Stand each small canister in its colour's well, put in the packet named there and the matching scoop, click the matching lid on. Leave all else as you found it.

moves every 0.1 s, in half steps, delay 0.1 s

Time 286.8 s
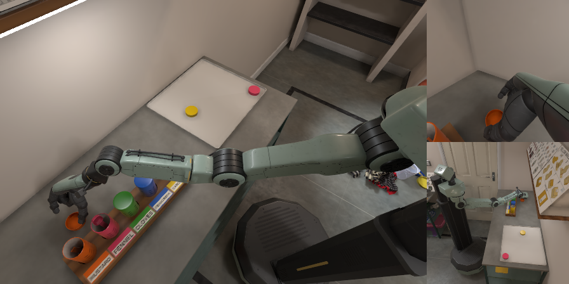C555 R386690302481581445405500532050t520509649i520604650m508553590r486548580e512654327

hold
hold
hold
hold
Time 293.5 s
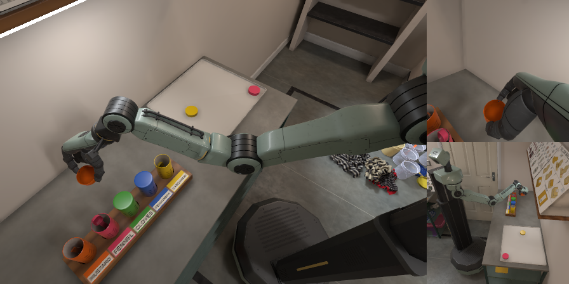C555 R406658324488594467405499533036t520518648i519592650m508554576r486551568e522640332

R587504588532500486500
R586508589535500486500
R586512589535498486500
R586514589533500485500
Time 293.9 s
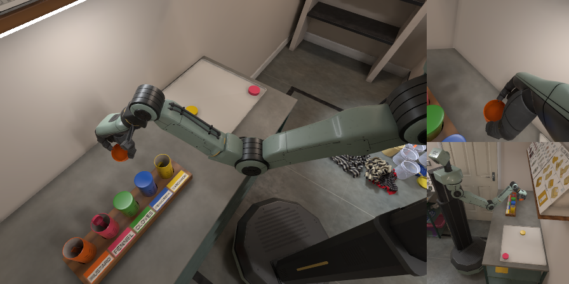C555 R428659347496600494405498532036t520518648i519592650m508554576r486551568e530650336

R587516588533500485500
R586518589535500486500
R586520589535500486500
R586520587535500486500
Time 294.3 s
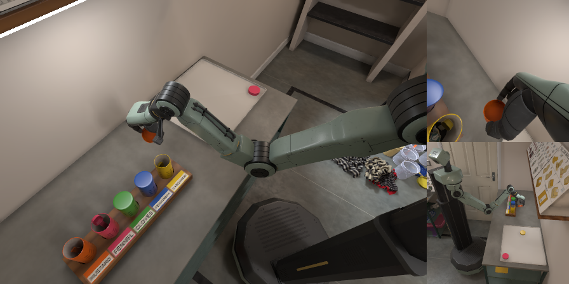C555 R448663367505598519405499532036t520518648i519592650m508554576r486551568e539659339

R586522589535500486500
R586524589534500487500
R586526589534500487500
R586528589535502486500
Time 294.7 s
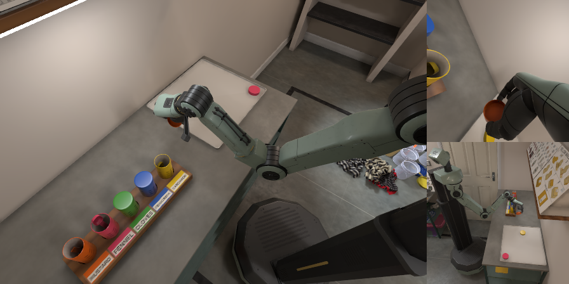C555 R467667388513589543405499531036t520518648i519592650m508554576r486551568e551668341

R586530587535502486500
R586534587534500487500
R584540588534500487500
R583544587535500489500t499514498
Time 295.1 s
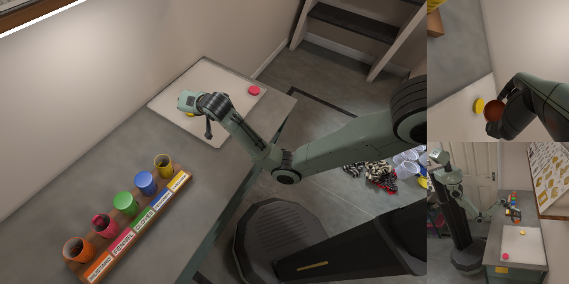C555 R486674408521574563405500532036t520518648i519592650m508554576r486551568e567677341

R581550583535500489500
R577556578534500487500
R565558564530500489500
R549556548525500493500
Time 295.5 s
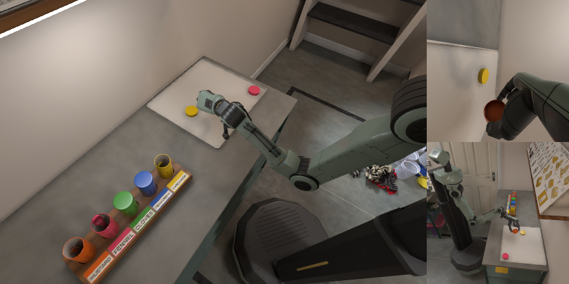C555 R504684426527555579405501532036t518518648i519592650m508554576r486551568e585683338

R529546528516500495500
R511534513510500497500
R502520504
Rt502514499
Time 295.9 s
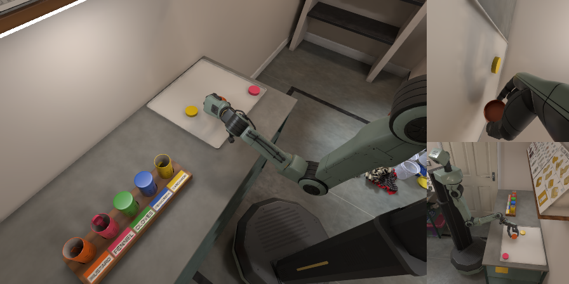C555 R509693432529545584405500532036t518518648i519592650m508554576r486551568e594685335

hold
hold
R500506500
R500514500
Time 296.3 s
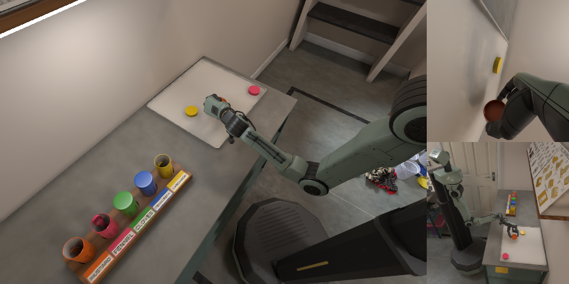C555 R509693432529545585405500532036t520518649i519592650m508554576r486551568e594685335

R500518500
R498516499
R497512493499500502500
R497506490
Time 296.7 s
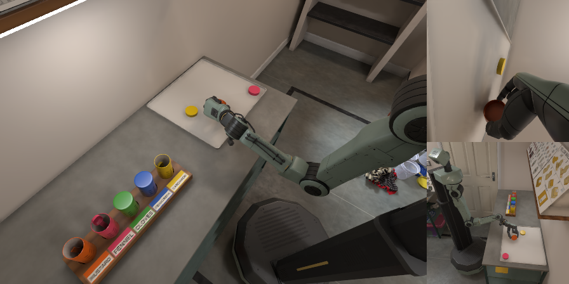C555 R509697432529545585405500532036t520518649i519592650m508554576r486551568e595685334

R497504488
R495506486
R495508486
R497508488
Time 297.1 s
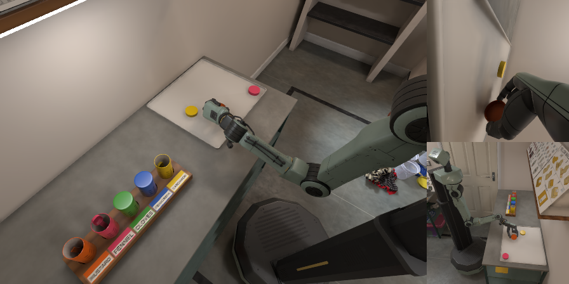C555 R508698429528545584405499532036t519518649i519592650m508554576r486551568e595685334

R497508490
R499506494
R500504497
hold
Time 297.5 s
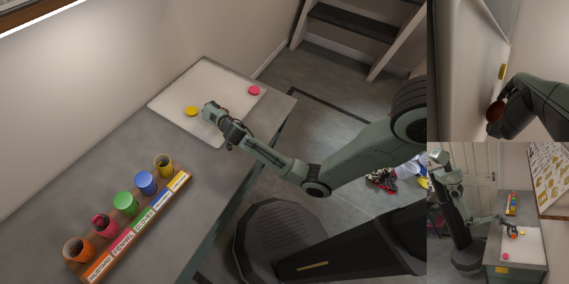C555 R507699427528545584405499532036t518518649i519592650m508554576r486551568e596685333

hold
hold
Rt501507499i501493499
Rt500499500i500499500
Ri500501500
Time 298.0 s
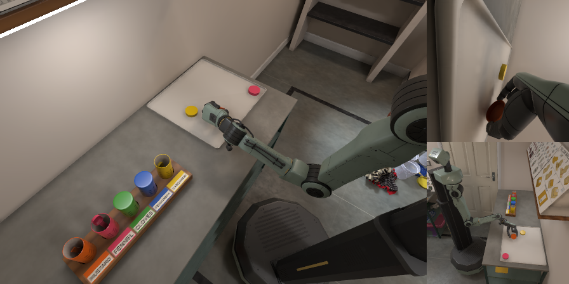C555 R507699427528545584405500532036t518518649i519592650m508554576r486551568e596685333

hold
Rt500499500i500501500
Ri500501500
Rt500495500i500505500m500500501r500500501
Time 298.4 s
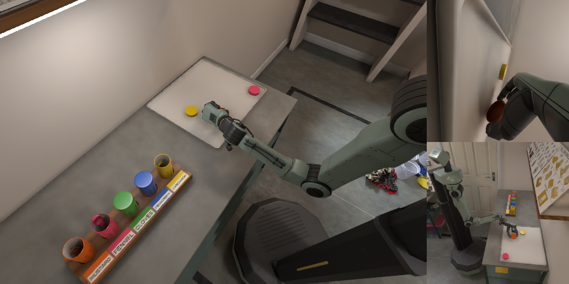C555 R507699427528546584405500532039t518516649i519594650m508554576r486551568e596685333

Rt501493500i501508500m500499506r500498505
Rt501495500i501507500m500498509r500499506
Ri500504500m500498509r500499506
Rm500500507r500499506
